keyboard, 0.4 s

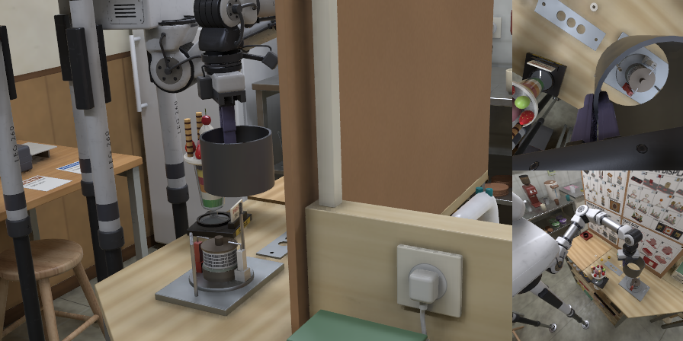R -66 324 1254, 1 100 1, 25 0 -97, 4. Base. Camera 551, -2 29 96, 100 6 0

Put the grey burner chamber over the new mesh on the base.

> a32 f17 s42 x4
